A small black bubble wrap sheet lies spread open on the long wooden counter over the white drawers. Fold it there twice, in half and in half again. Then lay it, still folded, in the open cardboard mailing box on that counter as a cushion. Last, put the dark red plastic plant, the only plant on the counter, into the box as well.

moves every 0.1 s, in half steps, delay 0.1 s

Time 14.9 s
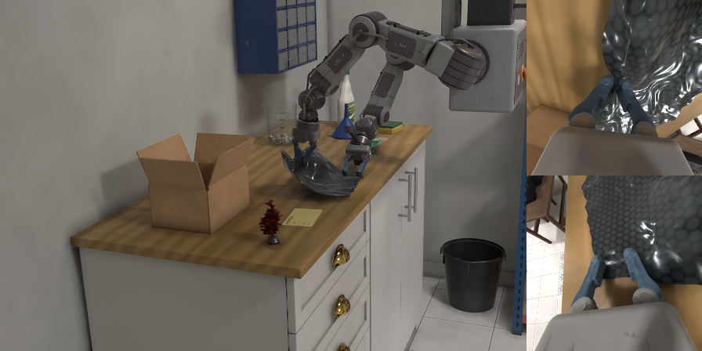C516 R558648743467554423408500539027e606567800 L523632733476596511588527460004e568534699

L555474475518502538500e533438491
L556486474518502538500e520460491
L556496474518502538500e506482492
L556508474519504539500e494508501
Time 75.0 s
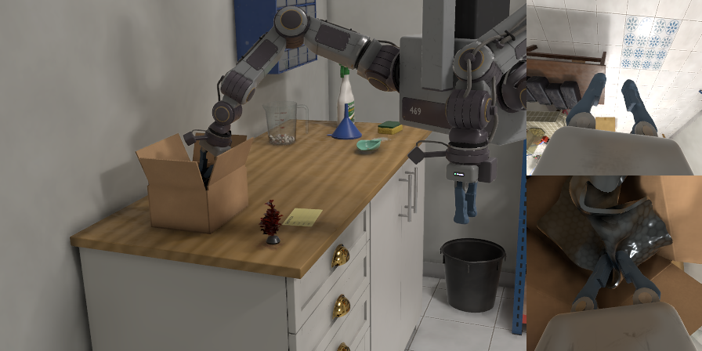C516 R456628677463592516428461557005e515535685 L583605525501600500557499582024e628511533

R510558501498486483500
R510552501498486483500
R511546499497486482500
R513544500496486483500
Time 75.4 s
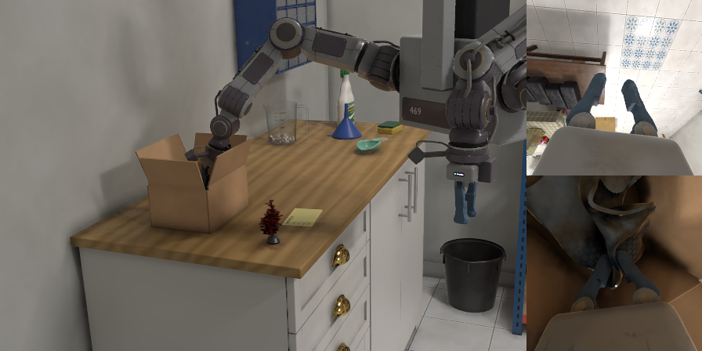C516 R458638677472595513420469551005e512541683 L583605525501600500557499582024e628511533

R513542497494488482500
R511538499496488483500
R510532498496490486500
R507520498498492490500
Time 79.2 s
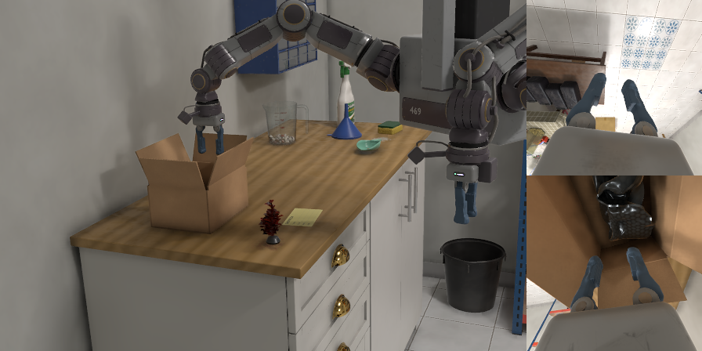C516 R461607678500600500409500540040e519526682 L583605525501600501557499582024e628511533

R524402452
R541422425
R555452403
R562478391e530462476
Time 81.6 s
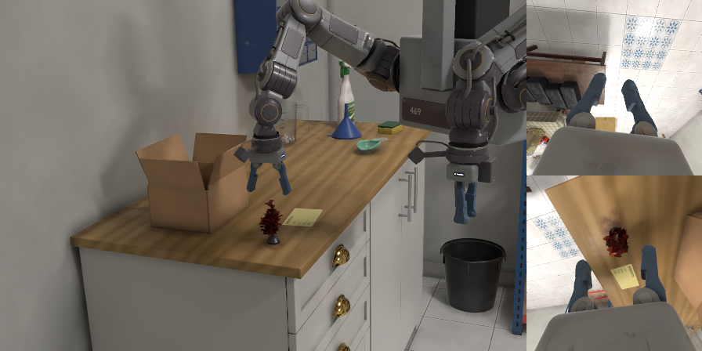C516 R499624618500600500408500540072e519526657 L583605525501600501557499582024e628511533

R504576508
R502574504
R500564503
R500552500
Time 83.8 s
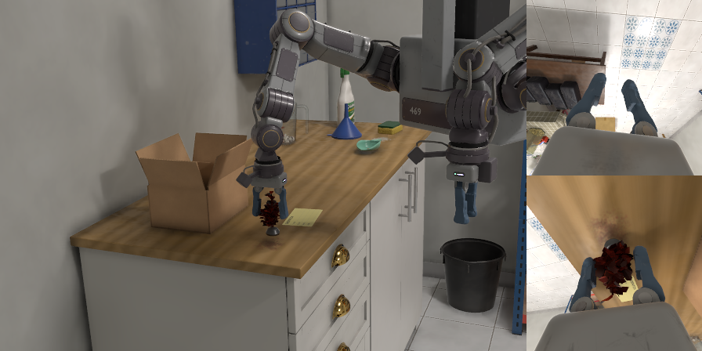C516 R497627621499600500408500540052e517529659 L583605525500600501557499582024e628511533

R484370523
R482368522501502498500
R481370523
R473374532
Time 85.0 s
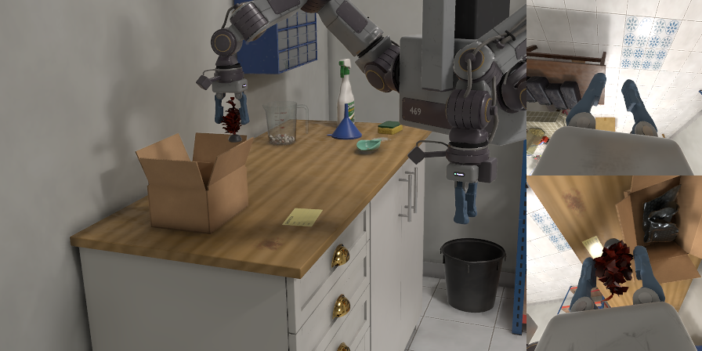C516 R474584651501600499409501541052e528513674 L583605525500600501557499582024e629511533

R415502609
R416510607
R420522602
R437554582
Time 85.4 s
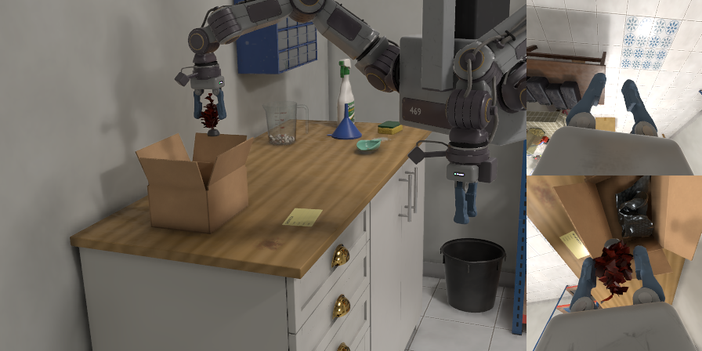C516 R460585669501600499409501541052e520522673 L583605525500600501557499582024e629511533

R453580560
R473588532
R487576515
R496546505
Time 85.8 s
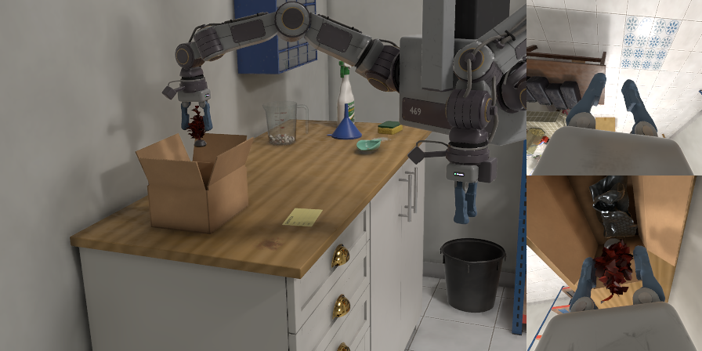C516 R452598679501600500409501541052e515532675 L583605525500600500557499582024e628511533

hold
R500506500
hold
hold
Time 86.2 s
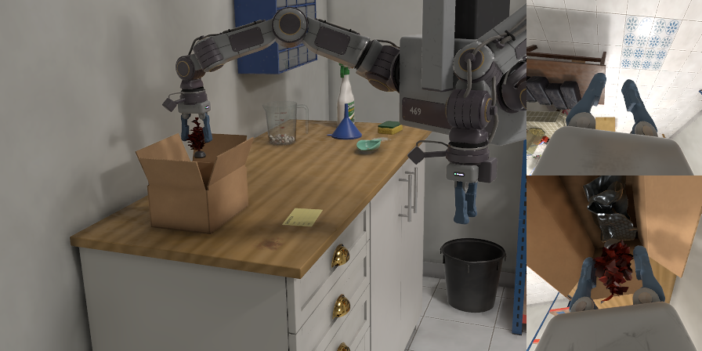C516 R452602679500600500409500541052e514533676 L583605525501600500557499582024e628511533

R500520497
R500542497
R501570493
R501590490
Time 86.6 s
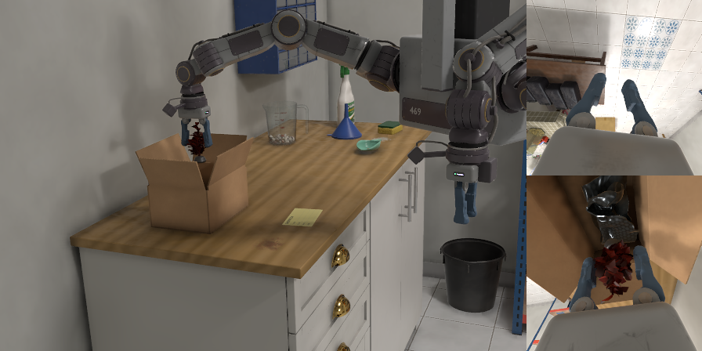C516 R452608679500600500409500541052e513536676 L583605525501600500557499582024e628511533

R502600488
R501600490
R501590493
R501578496
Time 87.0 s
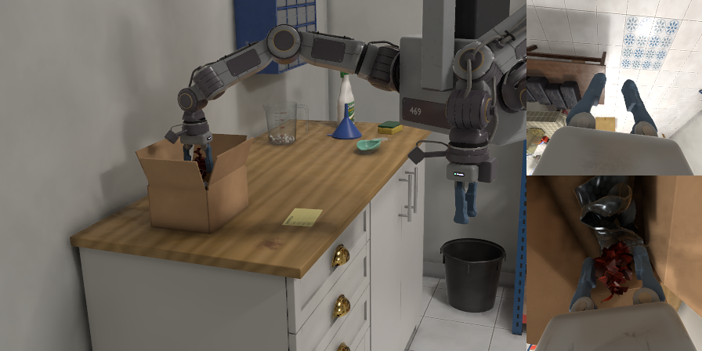C516 R452627677500600500409500541052e510545676 L583605525501600500557499582024e628511533

R500564497
R498550499499500502520
R500530500
hold
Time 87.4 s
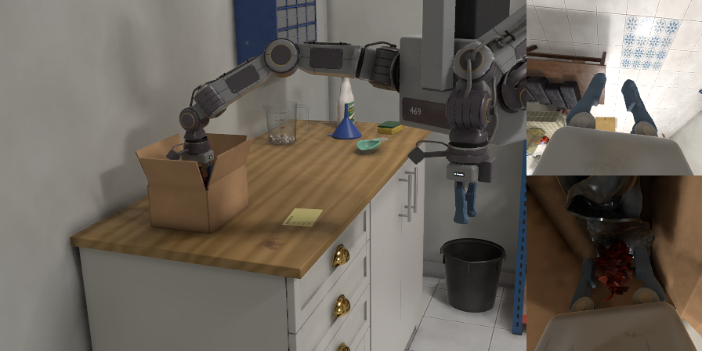C516 R452635676500600500409500541062e509552676 L583605525501600500557499582024e628511533

R500504500
hold
hold
hold
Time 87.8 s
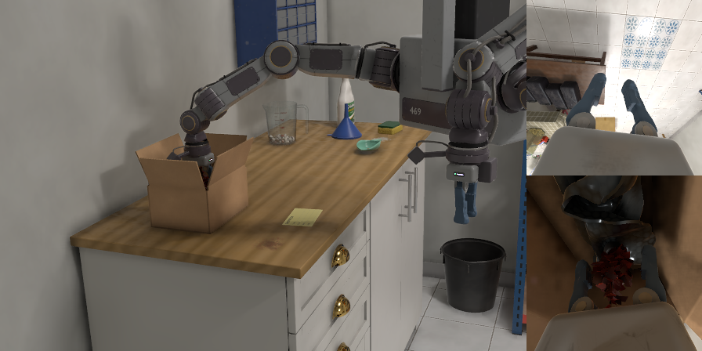C516 R452636676500600500409500541072e509552676 L583605525501600501557499582024e628511533

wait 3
R500478500
R500454500
R499420502
R499398502
R500380500
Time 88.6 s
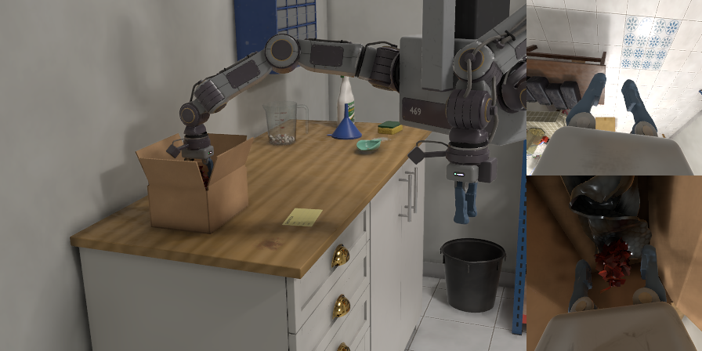C516 R452627677499600500409500541072e510544677 L583605525501600501557499582024e628511533

R501374498
R503372500
R510374501
R534384500
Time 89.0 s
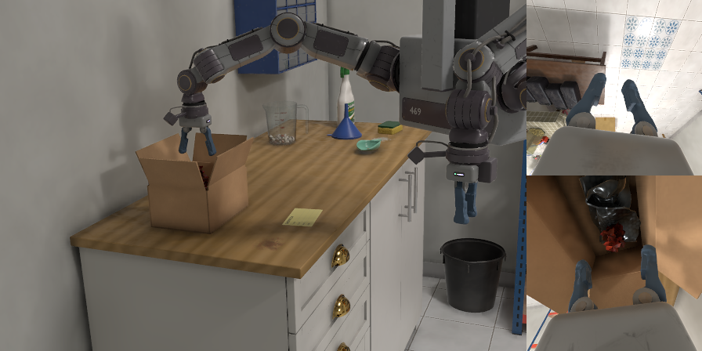C516 R452605677499600499409499541072e515532676 L583605525500600501557499582024e628511533

R562400497e558406515
R595430496
R613456495
R623474496
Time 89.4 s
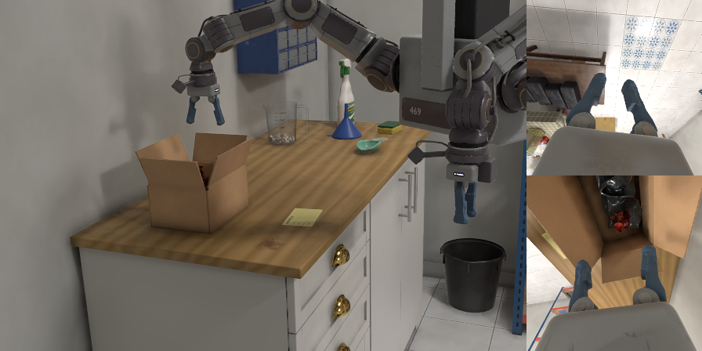C516 R466588676499600500409499541072e527516682 L583605525501600501557499582024e628511533

R618480496
R591486497
R559494497501500498500e543474515
R534500497e542454449
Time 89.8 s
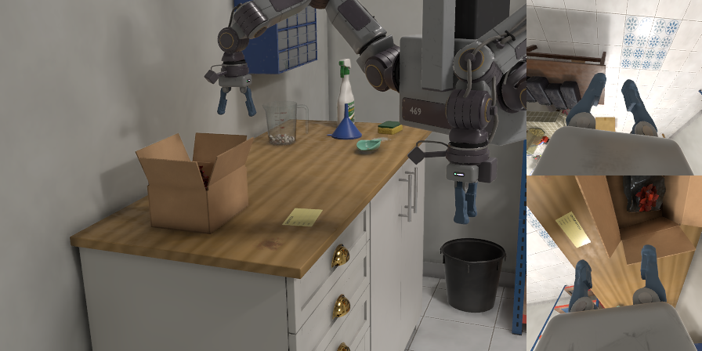C516 R482585675499600500409499540072e539509691 L583605525501600501557499582024e628511533

R528496497500500497500e547444409
R524494499e537458421
hold
hold
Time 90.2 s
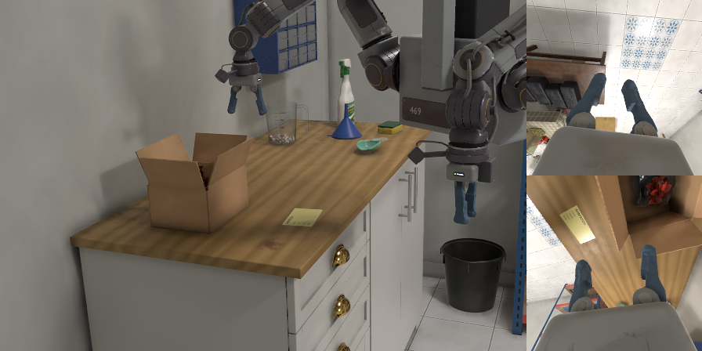C516 R487585675500600500409500541072e545501679 L583605525501600500557499582024e628511533

hold
hold
hold
hold
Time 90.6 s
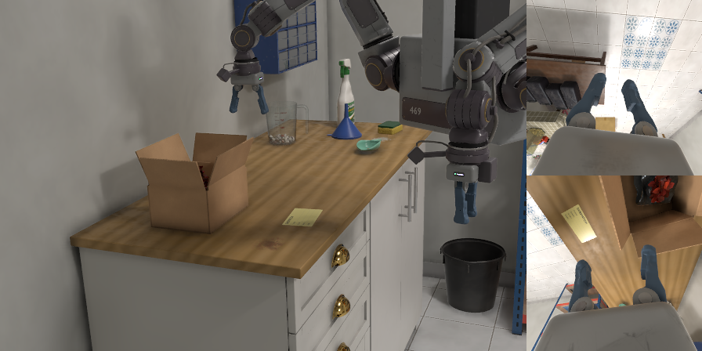C516 R487585675500600500409500541072e545501679 L583605525501600500557499582024e628511533

hold
hold
hold
hold
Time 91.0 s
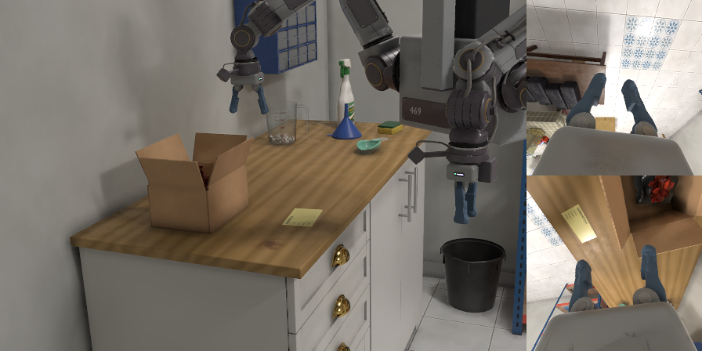C516 R487585675500600500409500541072e545501679 L583605525501600501557499582024e628511533

hold
hold
hold
hold
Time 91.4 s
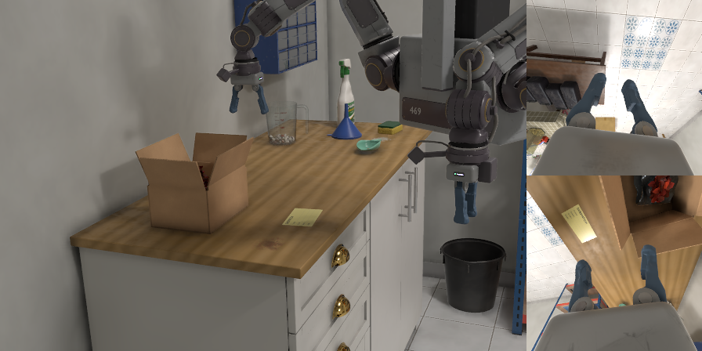C516 R487585675500600500409500541072e545501679 L583605525501600501557499582024e628511533

done
